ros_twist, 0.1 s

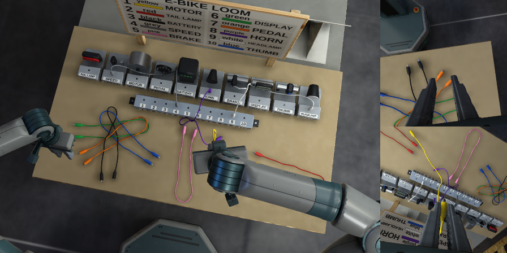R 522 -91 1268, 34 11 -93, -30 95 0, 11. L 448 399 1032, -18 -1 -98, 0 100 -1, 29. Base. Camera 340 -67 2308, 22 5 -98, 19 -98 -1

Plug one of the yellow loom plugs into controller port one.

right_twist: {linear: {x: 0.131, y: 0.189, z: -0.200}, angular: {x: 0.10, y: -0.29, z: -0.02}}
right_gripper: {position: 0.000}
left_twist: {linear: {x: 0.000, y: 0.000, z: 0.000}, angular: {x: 0.00, y: 0.00, z: 0.00}}
left_gripper: {position: 0.029}
cmd_vel: {linear: {x: 0.000, y: 0.000}, angular: {z: 0.00}}
